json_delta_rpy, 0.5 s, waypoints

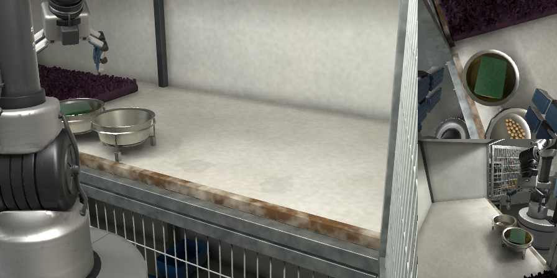R 363 296 175, 28 45 -85, 84 -54 0, 120. Camera -411 -624 433, 76 55 -34, 57 -82 -3

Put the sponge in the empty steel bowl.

{"done": true}
